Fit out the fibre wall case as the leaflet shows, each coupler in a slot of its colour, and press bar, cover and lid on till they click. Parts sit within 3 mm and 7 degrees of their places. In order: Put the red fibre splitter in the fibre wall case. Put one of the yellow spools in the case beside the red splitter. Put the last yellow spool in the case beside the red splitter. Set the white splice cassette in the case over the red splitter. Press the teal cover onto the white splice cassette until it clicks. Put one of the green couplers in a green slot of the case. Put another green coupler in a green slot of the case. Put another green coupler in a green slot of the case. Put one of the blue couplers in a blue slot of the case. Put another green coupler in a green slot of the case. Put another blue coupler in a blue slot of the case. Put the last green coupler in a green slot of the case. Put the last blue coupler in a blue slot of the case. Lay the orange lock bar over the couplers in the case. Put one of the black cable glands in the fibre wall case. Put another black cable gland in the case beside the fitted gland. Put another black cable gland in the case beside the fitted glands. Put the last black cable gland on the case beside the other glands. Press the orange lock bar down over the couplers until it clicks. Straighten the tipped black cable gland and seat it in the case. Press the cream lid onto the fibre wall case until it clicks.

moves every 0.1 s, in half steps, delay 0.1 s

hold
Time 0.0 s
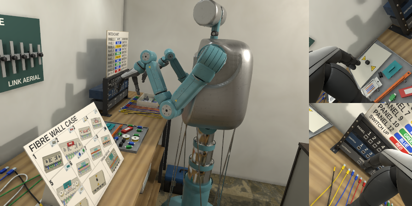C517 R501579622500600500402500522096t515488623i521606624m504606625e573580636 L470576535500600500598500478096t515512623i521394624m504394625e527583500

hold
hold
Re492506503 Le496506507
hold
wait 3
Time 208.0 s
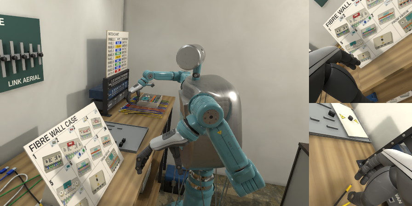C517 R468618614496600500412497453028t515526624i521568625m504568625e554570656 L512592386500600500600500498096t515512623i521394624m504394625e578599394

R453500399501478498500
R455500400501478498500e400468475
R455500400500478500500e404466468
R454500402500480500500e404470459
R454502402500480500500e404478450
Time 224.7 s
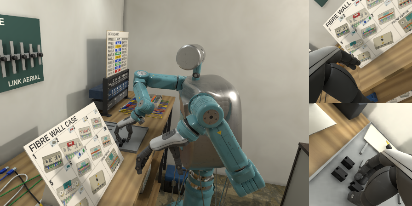C517 R469635511500600500401500517026t515526624i521567626m504567626e485566577 L512592386500600500600500498096t515512623i521394624m504394625e578599394

Ri500494500m500494500
Rt500505500i500494500m500494500
Rt500504500i500494500m500494500
Rt500504500i500494500m500494500
Rt500501499i500498499m500498499
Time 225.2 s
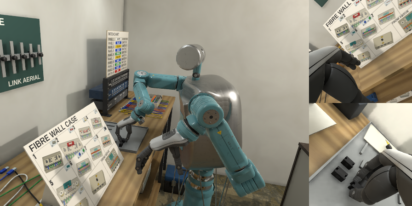C517 R469635511500600500401500517012t515532625i521559626m504559626e485566577 L512592386500600500600500498096t515512623i521394624m504394625e578599394

Rt500507498i500495498m501498498
Rt501514496i499492497m501497498
Rt501517494i499490496m500495497
Rm500495498
Rt502516495i500489496m500494498
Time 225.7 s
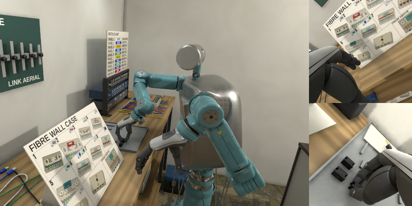C517 R469635511500600500401500517009t515534624i521558625m504558625e485566577 L512592386500600500600500498096t515512623i521394624m504394625e578599394

hold
hold
hold
R500476500
R500450504e501466512
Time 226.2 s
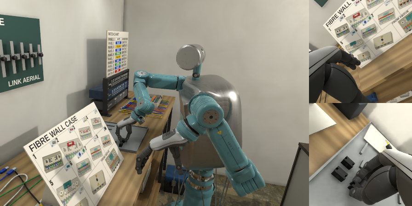C517 R469634511500600500401500517009t515534624i522557625m504558626e485566577 L512592386500600500600500498096t515512623i521394624m504394625e578599394

R499432524e503452533
R499430549e506452557
R500440577e511460582
R501458598e518470600
R500476608e526482610
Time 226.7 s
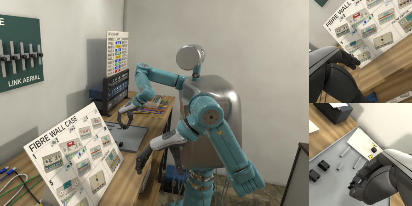C517 R469619523499600500401499517009t516534624i522557625m504558626e486556588 L512592386500600500600500497096t515512623i521394624m504394625e578599394

R501486611e535490615
R501494611e544498615
R501496611e554500612
R500498613502500501500
R500500613
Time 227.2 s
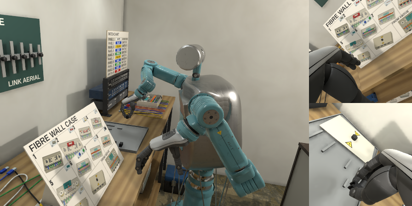C517 R469616553499600500401499517009t516534624i522557625m504558626e496554618 L512592386500600500600500497096t515512623i521394624m504394625e578599394

R500500613
R500500613503500499500e596516593
R503500612e603518583
R505500611e611522574
R508500610
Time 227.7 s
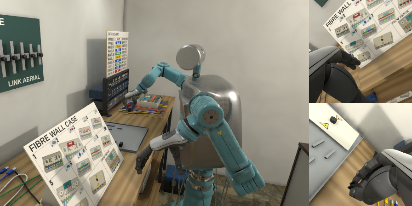C517 R470616582499600501401499516009t516534624i522557625m504558626e520559643 L512592386500600500600500497096t515512623i521394624m504394625e578599394

R511500612
R517500610
R521500610
R527500609
R531500609
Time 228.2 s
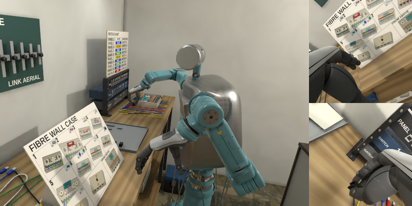C517 R474616611499600501401499517009t516534624i522557625m504558626e550568656 L512592386500600500600500497096t515512623i521394624m504394625e578599394

R538500605502500501500e600540494
R541500603e594542488
R547500601
R551500601
R554500600503500499500
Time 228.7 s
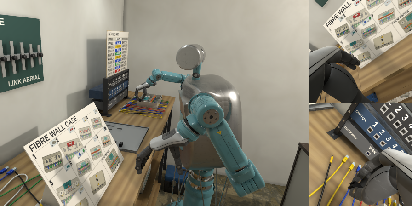C517 R486616641499600501401498516009t516534624i522557625m504558626e580579653 L512592386500600500600500497096t515512623i521394624m504394625e578599394

R555500598e555524477
R556502595e548522478
R556500595e542518479
R558500596e532512483
R558500596e523510487
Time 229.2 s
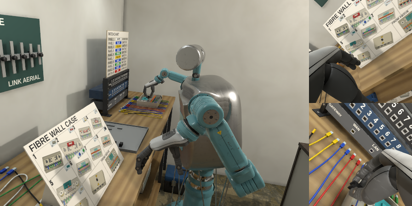C517 R500616667499600502401498516009t516534624i522557625m504558626e593584647 L512592386500600500600500498096t515512623i521394624m504394625e578600394

R558502596e514506491
R558504596e507506495
R556506595e501504498
R556510592503502499500e494502503
R549512584e491500504
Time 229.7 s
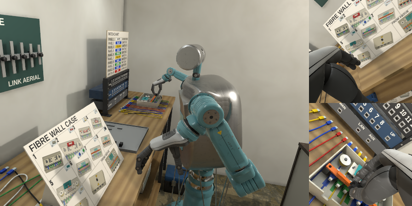C517 R514617689498600502401498517009t516534624i522557625m504558626e595586646 L512592386500600500600500497096t515512623i521394624m504394625e578599394

R541518569e488502505
R529526549
R516532529
R507520513
hold
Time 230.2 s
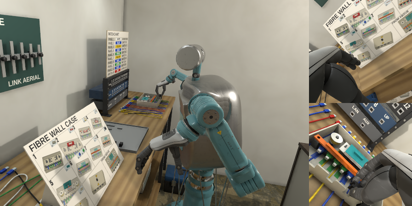C517 R522623703499600503401498517009t516534624i522557625m504558626e592587647 L512592386500600500600500498096t515512623i521394624m504394625e578599394

hold
hold
R500510500
R500520500503500499500
R498526499
R499526497503502499500
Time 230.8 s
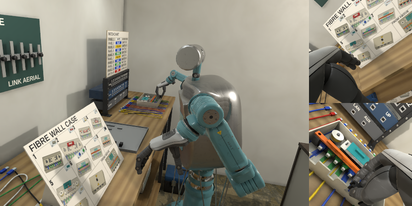C517 R522625703499600504401499517009t516534624i522557625m504558626e593587647 L512592386500600500600500497096t515512623i521394624m504394625e578599394

R501522498
R502518501
R499510502t503516494
hold
hold
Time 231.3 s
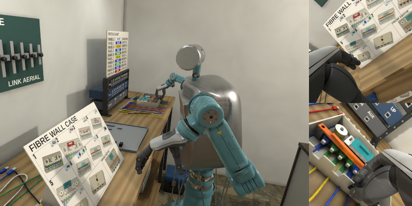C517 R522630703500600505402499518009t516534624i522557625m504558626e593588646 L512592386500600500600500497096t515512623i521394624m504394625e578599394

hold
Rt501508498i499495498m500497499
Rt499500500i500499500m500500501
Rt500499500i500501500m500501500
Rt500499500i500502500m500502500
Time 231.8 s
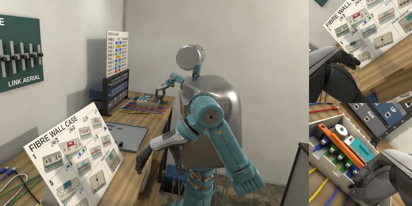C517 R522630703500600505402499518010t516533624i521558626m504558626e593588646 L512592386500600500600500498096t515512623i521394624m504394625e578599394

Rt500499500i500502500m500503499
Rt500498500i500503500m500503500
Rt500495500i500506500m500506500
Rt500497500m500505500
Ri500503500
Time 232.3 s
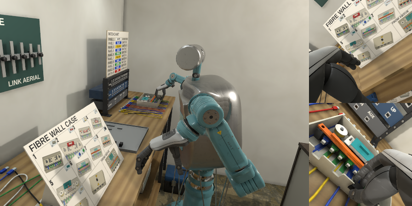C517 R522630703500600505402499518018t516529624i522562626m504562626e593588646 L512592386500600500600500498096t515512623i521394624m504394625e578599394

hold
R501488498t500501500i500499500m500499500
R499464497
R488450480
R470448453
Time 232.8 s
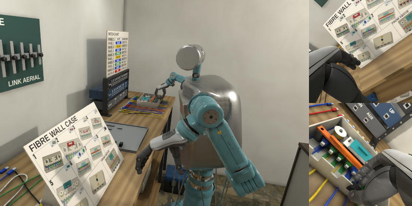C517 R522626703500600505402499518021t516529624i522565626m504565626e594586647 L512592386500600500600500498096t515512623i521394624m504394625e578599394

R456460429e508494497
R447472416e506500497
R443482410497500501500
R440490408
R440496408e490496506
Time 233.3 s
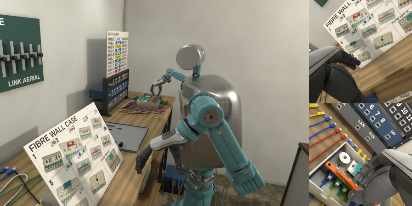C517 R511618685500600505402499518021t516529624i522564626m504565626e595585646 L512592386500600500600500498096t515512623i521394624m504394625e578599394

R441498406e481496510
R441498406e475492514
R441500406e466488518
R441500406e458484521
R441502406497500501500e448482522
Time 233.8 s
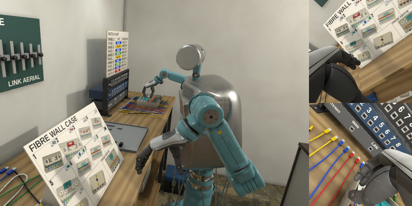C517 R494617658500600505402499518021t516529624i522564626m504565626e587582650 L512592386500600500600500498096t515512623i521394624m504394625e578600394

R441500406e438474524
R443500407e432472523
R444500405e417470520
R444498403
R451500400
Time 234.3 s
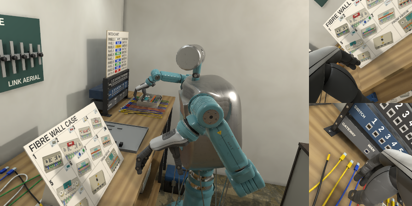C517 R480617636500600504402499518021t516529624i522564626m504565626e572576655 L512592386500600500600500498096t515512623i521394624m504394625e578599394

R456500398498500499500
R459500397
R463500397497500501500
R470500394e391460475
R472500393
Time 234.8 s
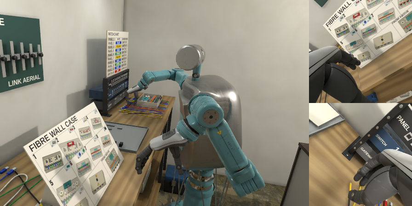C517 R469617609500600503402499518021t516529624i522564626m504565626e545567655 L512592386500600500600500498096t515512623i521394624m504394625e578599394

R475498392
R480500391
R485500391e398472436
R489500391e405474428
R492500390498498499500e413478421
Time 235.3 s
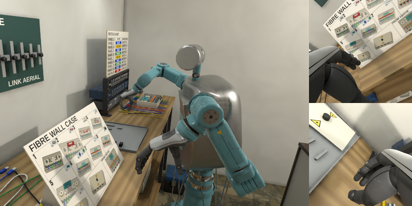C517 R463617580500600502402499518021t516529624i522564626m504565626e517558642 L512592386500600500600500498096t515512623i521394624m504394625e578599394

R493500388
R495500389497500501500
R495500389
R494500391e443494393
R495500389e452494394
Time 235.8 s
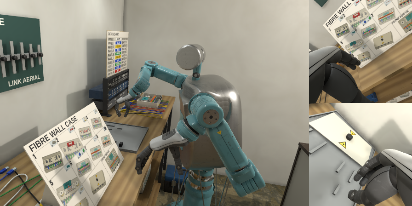C517 R461617548500600501402499518021t516529624i522564626m504565626e493555612 L512592386500600500600500498096t515512623i521394624m504394625e578599394

R494502391e462498392
R495504389e470504394
R494506391e479508394
R494512391e486514398
R495518401497500501500e493520406
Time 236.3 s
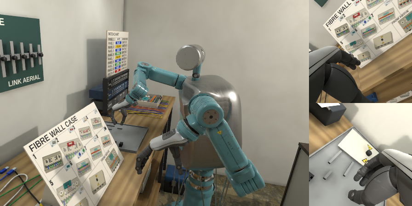C517 R460618519500600501402500518021t516529624i522564626m504565626e486556583 L512592386500600500600500498096t515512623i521394624m504394625e578599394

R497526415e498526418
R496532439e498544443
R496538464e498556470
R497532485e498546490
R500516496
